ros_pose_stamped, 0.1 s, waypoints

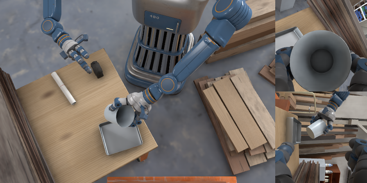R 559 -232 1034, 51 86 0, 0 -1 100, 100, tips 0 -62 116, 16 60 117, -15 60 117. L 712 -21 1028, 59 -63 -50, -12 -68 72, 78, tips 0 51 116, 15 -50 117, -15 -49 117. Camera 925 107 2056, -29 -9 -95, -29 96 -1
right_pose: {position: {x: 0.5595, y: -0.2317, z: 1.0343}, orientation: {x: 0.191, y: 0.680, z: 0.683, w: 0.186}}
right_gripper: {position: 0.0996}
right_thumb: {thumb_x: 0.0000, thumb_y: -0.0619, thumb_z: 0.1159}
right_index: {index_x: 0.0156, index_y: 0.0604, index_z: 0.1173}
right_middle: {middle_x: -0.0152, middle_y: 0.0602, middle_z: 0.1173}
left_pose: {position: {x: 0.7116, y: -0.0211, z: 1.0280}, orientation: {x: 0.863, y: 0.070, z: 0.312, w: 0.391}}
left_gripper: {position: 0.0779}
left_thumb: {thumb_x: 0.0000, thumb_y: 0.0509, thumb_z: 0.1158}
left_index: {index_x: 0.0154, index_y: -0.0504, index_z: 0.1173}
left_middle: {middle_x: -0.0152, middle_y: -0.0488, middle_z: 0.1175}

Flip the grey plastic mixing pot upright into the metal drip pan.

right_pose: {position: {x: 0.5596, y: -0.2316, z: 1.0343}, orientation: {x: 0.187, y: 0.682, z: 0.682, w: 0.187}}
right_gripper: {position: 0.0997}
right_thumb: {thumb_x: 0.0000, thumb_y: -0.0622, thumb_z: 0.1158}
right_index: {index_x: 0.0156, index_y: 0.0608, index_z: 0.1172}
right_middle: {middle_x: -0.0152, middle_y: 0.0606, middle_z: 0.1173}
left_pose: {position: {x: 0.7219, y: -0.0207, z: 1.0238}, orientation: {x: 0.879, y: 0.054, z: 0.320, w: 0.348}}
left_gripper: {position: 0.0632}
left_thumb: {thumb_x: 0.0000, thumb_y: 0.0436, thumb_z: 0.1158}
left_index: {index_x: 0.0153, index_y: -0.0429, index_z: 0.1173}
left_middle: {middle_x: -0.0152, middle_y: -0.0439, middle_z: 0.1174}
